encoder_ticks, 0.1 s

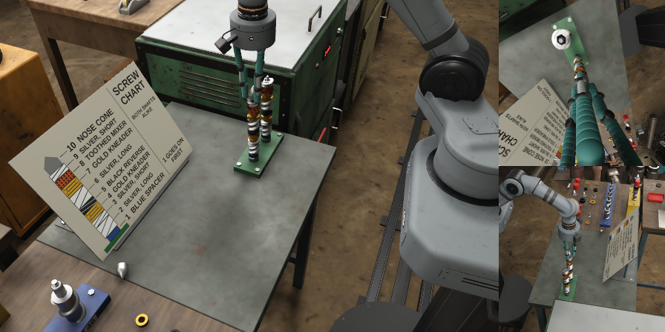R joints 67 -58 36 84 -19 71 47, 531 -209 246, -1 1 -100, -97 -24 1, 26. Torso joints 820. Base. Camera 265 612 841, 23 -67 -70, -95 -32 -1
2811,1388,2462,3001,1827,2857,2586,26,820,0,0,2048

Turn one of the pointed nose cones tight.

2825,1371,2467,2992,1826,2860,2895,20,821,0,0,2048
